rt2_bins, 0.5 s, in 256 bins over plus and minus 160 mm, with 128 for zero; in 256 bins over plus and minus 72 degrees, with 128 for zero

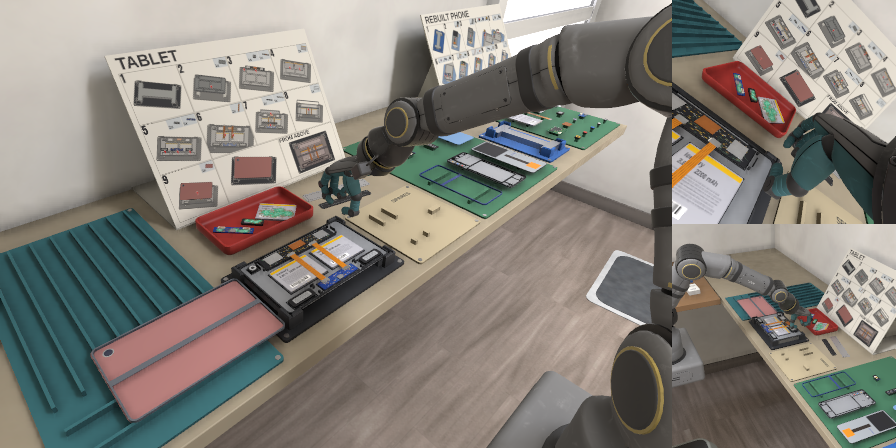R 561 -95 901, 1 13 -99, 100 -7 0, 15, tips 14 19 91, 14 58 92, 6 37 62. Base. Camera 123 352 1303, 58 -59 -57, -69 -72 4

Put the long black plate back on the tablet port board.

0 173 72 108 140 126 120 210 128 128 128 128 130 128 127 128 129 128 128 128
